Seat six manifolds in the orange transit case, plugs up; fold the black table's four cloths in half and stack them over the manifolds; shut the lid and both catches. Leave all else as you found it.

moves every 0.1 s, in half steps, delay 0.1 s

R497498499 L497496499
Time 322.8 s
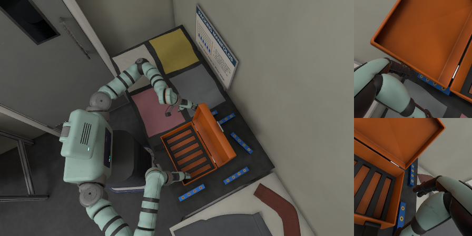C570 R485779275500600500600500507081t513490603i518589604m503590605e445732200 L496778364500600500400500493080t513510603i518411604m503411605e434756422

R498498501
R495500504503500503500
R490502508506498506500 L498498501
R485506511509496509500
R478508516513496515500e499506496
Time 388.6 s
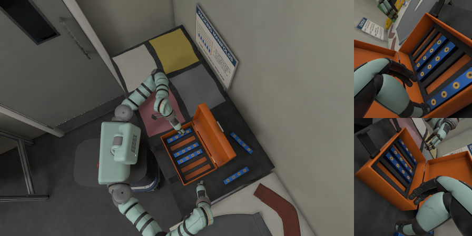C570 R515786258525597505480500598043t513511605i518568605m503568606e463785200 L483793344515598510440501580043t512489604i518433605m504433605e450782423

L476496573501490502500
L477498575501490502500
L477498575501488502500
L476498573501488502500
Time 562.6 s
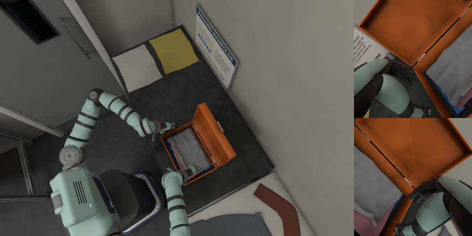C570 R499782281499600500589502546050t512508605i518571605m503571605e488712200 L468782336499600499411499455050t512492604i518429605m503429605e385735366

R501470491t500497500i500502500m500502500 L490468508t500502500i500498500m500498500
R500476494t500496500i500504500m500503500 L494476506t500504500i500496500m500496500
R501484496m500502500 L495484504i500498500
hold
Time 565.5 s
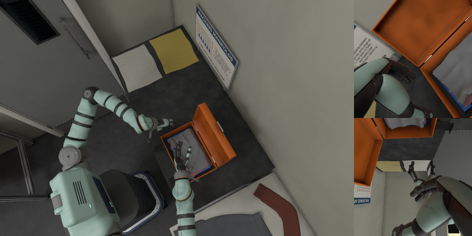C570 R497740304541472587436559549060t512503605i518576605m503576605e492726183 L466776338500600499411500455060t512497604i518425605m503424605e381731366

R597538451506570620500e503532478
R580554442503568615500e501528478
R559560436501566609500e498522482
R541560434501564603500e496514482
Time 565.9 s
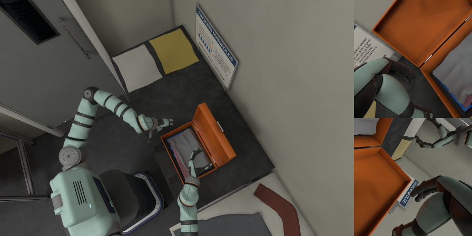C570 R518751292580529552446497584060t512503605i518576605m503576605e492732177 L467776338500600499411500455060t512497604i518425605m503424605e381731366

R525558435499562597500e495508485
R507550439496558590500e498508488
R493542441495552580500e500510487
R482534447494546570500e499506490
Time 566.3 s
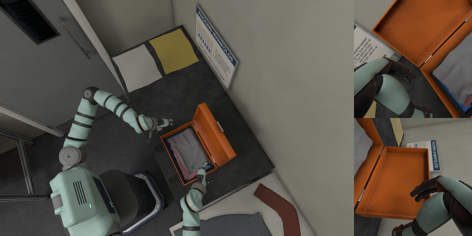C570 R522766277555581519500477597060t512503605i518576605m503576605e491734173 L467776338500600499411500455060t512497604i518425605m503424605e381731366

R478526454493540561500e497502492 Le503502501
R477518461494534553500e498500494
R475510468493528542500e499504498
R477504474492522534500e499500496
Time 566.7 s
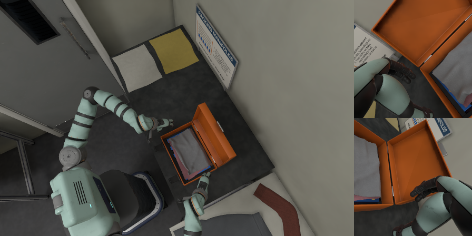C570 R516772267518598505536489593060t512503605i518576605m503576605e490735170 L467776338500600499411500455060t512497604i518425605m503424605e381731366

R481504481494516527500e499500498
R487498487497510518500e501500502
R491498492499504509500e502506499
R495498497499502503500
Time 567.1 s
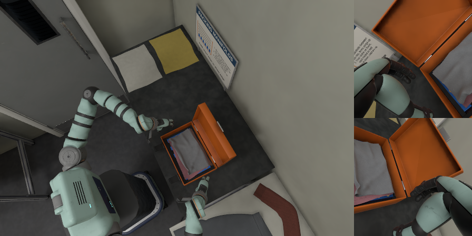C570 R512774263500600500546499589060t512503605i518576605m503576605e490735169 L467776338500600499411500455060t512497604i518425605m503424605e381730366

R497498499
hold
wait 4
R496496501
hold
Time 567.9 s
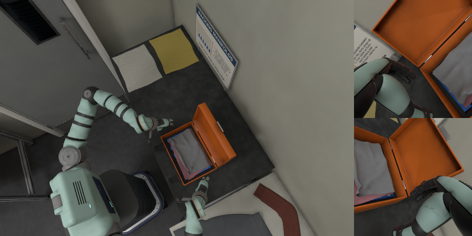C570 R512774263500600500547500588060t512503605i518576605m503576605e490735169 L467776338500600499411500455060t512497604i518425605m503424605e381730366

hold
hold
L500496500502500499500
L506492498503504497500
L515488495508512491500
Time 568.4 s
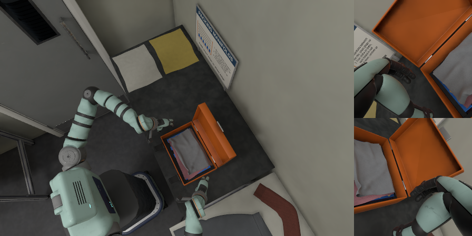C570 R512773263500600500547500588060t512503605i518576605m503576605e490735169 L467776338501600500411501455060t512497604i518425605m503424605e381730366

L527482491512518485500e511500496
L535474486516526480500e511496494
L544466479523534473500e513492496
L549458471530540469500e515492493
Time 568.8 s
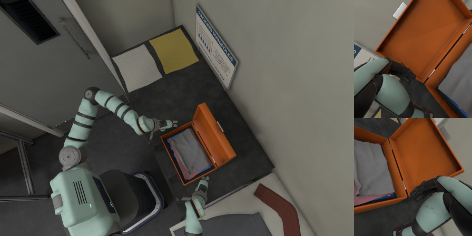C570 R512774263500600500547500588060t512503605i518576605m503576605e490735169 L475772336514599510406516471060t512497604i518425605m503424605e383730366

L552448461537550465500e516494492
L554442448546558461500e518494492
L549438433554564459500e520490489
L540436417561572456500e521488487
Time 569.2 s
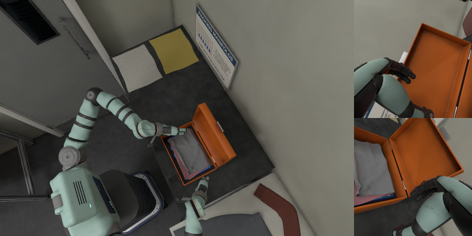C570 R512773263500600500547500588060t512503605i518576605m503576605e490735169 L488760327546585527411542518060t512497604i518425605m503424605e386727363

L528438402571578453500e522486484
L511446389581584452500e518484485
L492464376589588451500e521484482
L475482374595590449500e521484482
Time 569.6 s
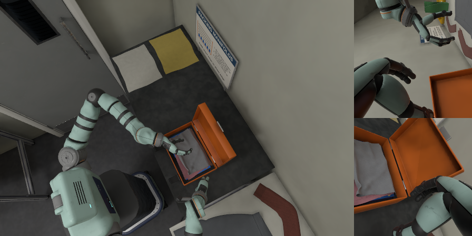C570 R512774263500600500547500588060t512503605i518576605m503576605e490735169 L495747304586545524459534584060t512497604i518425605m503424605e390723360

L456506380602594451500
L441532393606594452500
L435556414611596452500
L435572444615596453500e524478471
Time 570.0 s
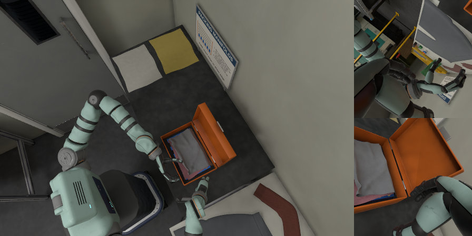C570 R512774263500600500547500588060t512503605i518576605m503576605e490735169 L485749277597507475526461589060t512497604i518425605m503424605e395718355

L440584478616596455500e522478472
L451586510617598459500e521476470
L461578541616596468500e523472463
L472568566612590475500e521472461
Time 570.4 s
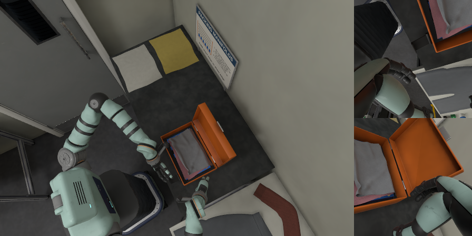C570 R512774263500600500547500588060t512503605i518576605m503576605e490735169 L472769273561526425536407497060t512497604i518425605m503424605e399712349

L484548585607584485500e518470460
L492528596601574494500e518474460
L498508596593564501500e515476463
L501492590584552506500e515478463
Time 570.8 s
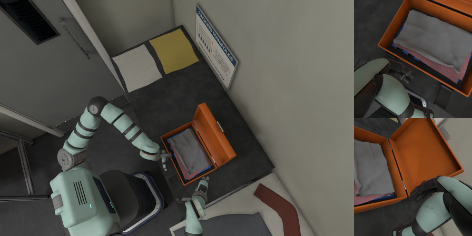C570 R512774263500600500547500588060t512503605i518576605m503576605e490735169 L468780293521578441499440420060t512497604i518425605m503424605e402706342

L502480582573540509500e513482468
L502474569562530509500e510486473
L502472556549522509500e509488476
L499474542539514508500e506490481
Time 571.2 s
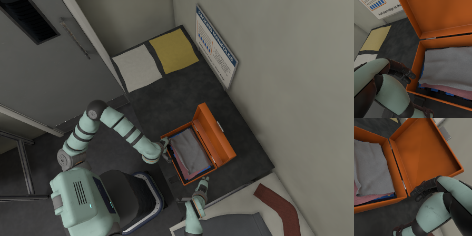C570 R512774263500600500547500588060t512503605i518576605m503576605e490735169 L469777311504599483475485404060t512497604i518425605m503424605e404702335

L499480528527508506500e506496487
L498488513514504504500
L497494505506502500500
hold
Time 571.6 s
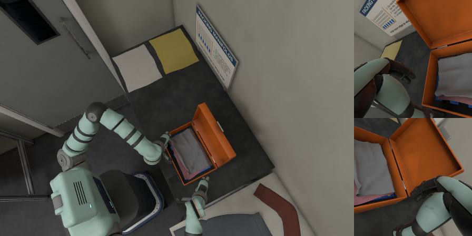C570 R512774263500600500547500588060t512503605i518576605m503576605e490735169 L469773316500600500470499405060t512497604i518425605m503424605e404700333

hold
hold
B501502501
B503507503
B506515506
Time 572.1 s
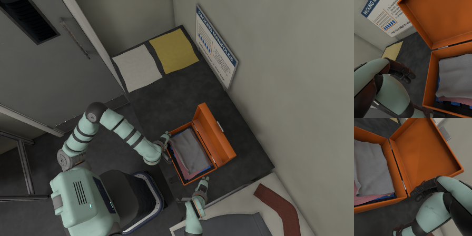C570 R512774263500600500547500588060t512503605i518576605m503576605e490735170 L469773317500600501470501405060t512497604i518425605m503424605e404700333

B510523509
B513530512
B515537515
B518543518
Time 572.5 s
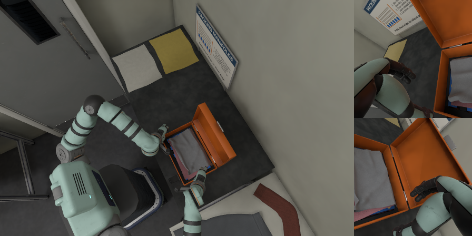C570 R510774277500600500544500590060t512503605i518576605m503576605e490735184 L465773329500600500472500404060t512497604i518425605m503424605e399700344

B520548520
B522553522
B524557523
B524560524
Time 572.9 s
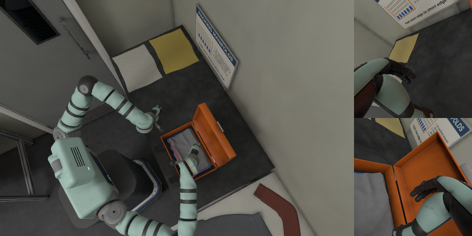C570 R503774307500600500539500592060t512503605i518576605m503576605e489735213 L455773357500600501478501402060t512497604i518425605m503424605e389700368

B525563526
B526564526
B526564526
B526563526
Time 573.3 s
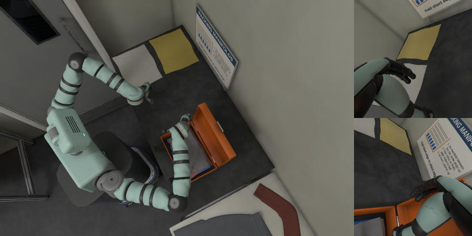C570 R491774347500600500531500595060t512503605i518576605m503576605e484735251 L439774393500600500486500401060t512497604i518425605m503424605e372700397

B525562525
B524559524
B523556523
B522552521
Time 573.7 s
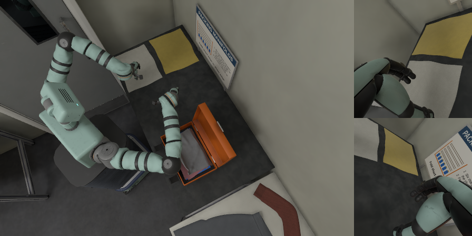C570 R476774385500600500524500597060t512503605i518576605m503576605e477735288 L421774426500600500493500400060t512497604i518425605m503424605e354700425

B519547519
B517541517
L498496494500500500500 B514534514
B511527511
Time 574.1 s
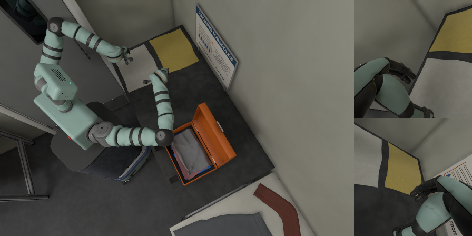C570 R462774413500600499518501598060t512503605i518576605m503576605e469735317 L405774452500600500500500400060t512497604i518425605m503424605e338700447

L502496493 B509520509
B506513506
B502506502
hold
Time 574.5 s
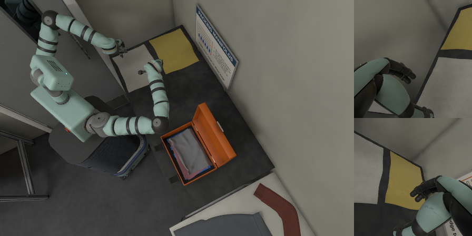C570 R455773426500600500515500599060t512503605i518576605m503576605e465735329 L397774463500600500502500400060t512497604i518425605m503424605e331700456

hold
hold
hold
hold
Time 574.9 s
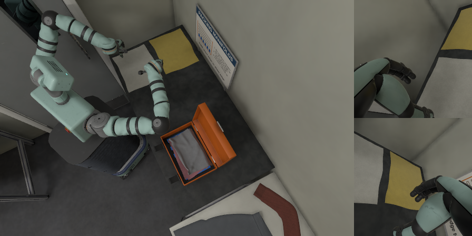C570 R456773425500600500515500599060t512503605i518576605m503576605e465735330 L397773462500600500502500400060t512497604i518425605m503424605e331700456

hold
hold
hold
R495502504500498500500 L495502497500498500500
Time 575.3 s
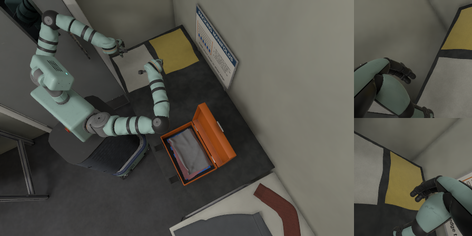C570 R455774426500600500515500599060t512503605i518576605m503576605e465735330 L397774462500600500502500400060t512497604i518425605m503424605e331700456

R490508514500496500500 L493508498500496500500
R484516527500492500500 L493516498500494500500
R479524537500486500500 L490524495500492500500
R475532544500482500500 L487532494500488500500
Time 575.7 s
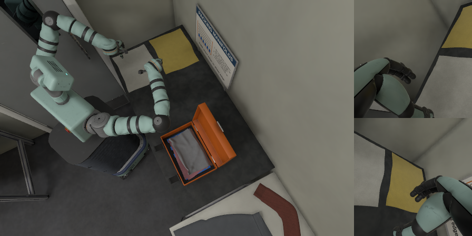C570 R454776429500600500512500599060t512503605i518576605m503576605e465737333 L397776462500600500505500400060t512497604i518425605m503424605e332701456

R471536552502482499500 L487538492500486500500
R470538554502482499500 L487538492502486499500
R470538554502480499500 L487538492502488499500
R470538554502480499500 L486538490500488500500
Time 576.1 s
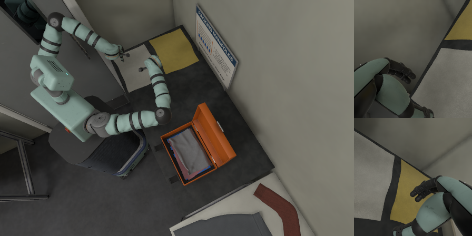C570 R449784440499600500498500600060t512503605i518576605m503576605e466743345 L394784460500600501515501401060t512497604i518425605m503424605e335705457

R469540553502480499500 L484538491500486500500
R470540554502480499500 L485538492500486500500
R470538554502480499500 L487538492500486500500
R470538554502480499500 L487538492500486500500
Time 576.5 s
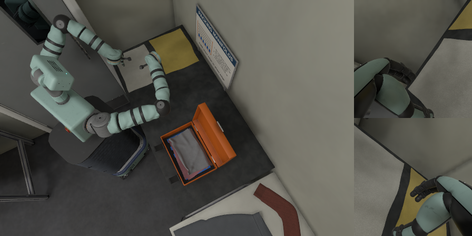C570 R443794452499600500482500598060t512503605i518576605m503576605e463751358 L392794458500600501525501403060t512497604i518425605m503424605e339710458

R470538554502482499500 L487538492500486500500
R470538554502482499500 L486538490500486500500
R472538554504480499500 L486538490500486500500
R474538549504482499500 L487538492500488500500
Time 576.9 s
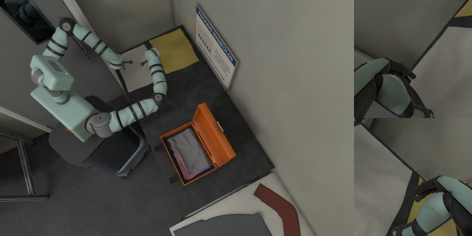C570 R436803465499600500468500595060t512503605i518576605m503576605e457759371 L389803457499600501535501406060t512497604i518425605m503424605e343716459

R476536542502486499500 L489538493500490500500
R479534530502490499500 L492534494502492499500
R485534520502494499500 L494534496502494499500
R491532509 L497534497
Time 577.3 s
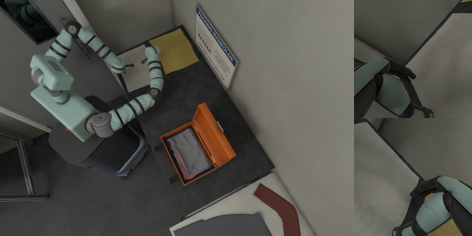C570 R431812474499600501457499590060t512503605i518576605m503576605e449766381 L387812455499600501543502410060t512497604i518425605m503424605e347722459

R493528504 L497530497
R494526500 L497528497
R494522500 L497524499
R494516500499498498500 L498518501
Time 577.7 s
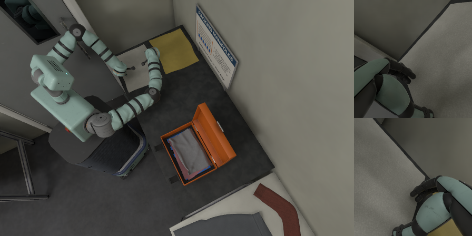C570 R430820476499600501456498590060t512503605i518576605m503576605e446770383 L387819455499600502544502410060t512497604i518425605m503424605e349728459

R496510499 L498512501
R497506499 L497508499
R499504498 L497504499
L497502499
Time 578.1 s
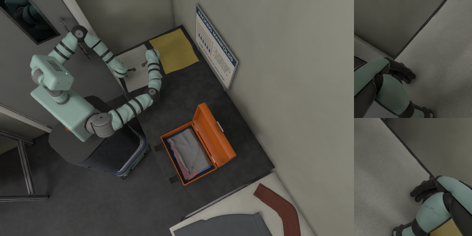C570 R430823476500600501456499590060t512503605i518576605m503576605e445772383 L387823455499600502544502410060t512497604i518425605m503424605e350730460

R499502496
R497502499 L499502498
Rt501499500
hold
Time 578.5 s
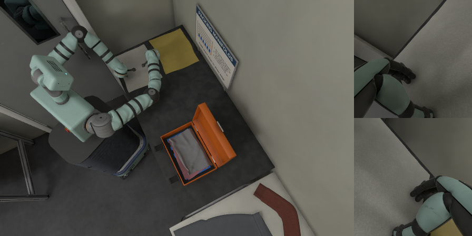C570 R430823476500600501456499590060t512503605i518576605m503576605e445772384 L387823455500600501544501410060t512497604i518425605m503424605e350731460

Lt500501500m500501500
Rt501502500i500498500m500498500 Lt500498500i500502500m500503500
Rt501509500i500494500m500497500 Lt500494500i500504500m500502500
Rt501519499i499488500m500494500 Lt501487500i500509500m500504500
Rt502526497i499485499m500491499 Lt501483499i500510500m500506500
Ri500487499m500490499 Lt501481499i500509500m500507500
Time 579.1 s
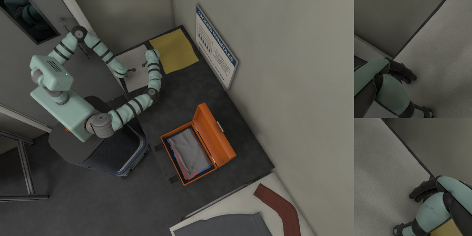C570 R430823476500600501456499590049t512509605i518568605m503573605e445772384 L387823455500600501544501410053t513494604i518431605m503426605e350731460

Rt501515497m500491499 Lt501483498i500507499m500506499
Rt500505499i500495499m500492500 Lt501488499m500505500
Rt499498501 Lt501492499i500502500m500504500
R499500496500500500500t499496502i500498500m500498501 Lt501494499i500499500
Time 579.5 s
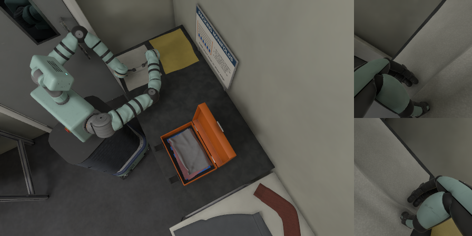C570 R430823476499600501456499590021t514527602i517560605m503562604e445772384 L387823455500600501544501410037t512486604i518439604m503433605e350731460

R499500496t499491502i500503501m500503501 Lt500499500i500496501m501500500
Rt500486502i500509501m500507501 Lt500504500i500493500m500497500
Rt500485501i500510500m500508500 Lt500505500i500493500
Rt500484501i501510500m500508500 Lt500506500i500495500m500497500
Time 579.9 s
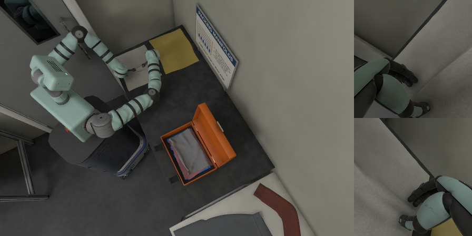C570 R430823476499600501456498590031t513521604i517564605m503564605e445772383 L387823455500600501544501410040t513487604i518434605m504432605e350731460

Rt500485500i500505500m501506500 Lt500506501m500497501
Rt500486500i500501500 Lt500506501
Rt500487500m500500501
Rt500488500m500499500 Lt500506500
